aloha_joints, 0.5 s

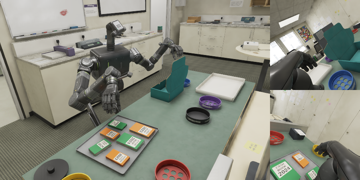R joints 67 34 -33 107 2 -104 66, 628 -312 166, 45 -14 -88, 61 -68 42, 91, tips 15 -6 124, 21 99 125, 4 100 125, -12 100 122, -28 100 105. L joints -21 48 91 109 114 -86 -28, 273 534 204, 55 -24 -80, -77 22 -60, 50, tips 15 -15 125, 21 -80 126, 4 -81 126, -12 -80 122, -28 -80 109. Torso joints 170. Base. Camera 1331 -699 654, -73 53 -43, 60 80 -3
[-0.372, 0.830, 1.597, 1.906, 1.981, -1.499, -0.492, 0.52, 0.015, -0.015, 0.125, 0.021, -0.080, 0.126, 0.004, -0.081, 0.126, -0.012, -0.080, 0.122, -0.028, -0.080, 0.109, 1.171, 0.592, -0.570, 1.868, 0.029, -1.821, 1.159, 0.94, 0.015, -0.006, 0.124, 0.021, 0.099, 0.125, 0.004, 0.100, 0.125, -0.012, 0.100, 0.122, -0.028, 0.100, 0.105, 0.170, 0.000, 0.000, 0.000]

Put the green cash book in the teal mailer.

[-0.377, 0.852, 1.603, 1.901, 1.976, -1.529, -0.542, 0.39, 0.015, -0.025, 0.123, 0.021, -0.072, 0.125, 0.004, -0.075, 0.125, -0.012, -0.078, 0.122, -0.028, -0.080, 0.110, 1.323, 0.306, -0.547, 1.305, -0.073, -1.918, 1.379, 0.94, 0.015, -0.006, 0.124, 0.021, 0.100, 0.125, 0.004, 0.099, 0.125, -0.012, 0.100, 0.122, -0.028, 0.100, 0.104, 0.170, 0.000, 0.000, 0.000]
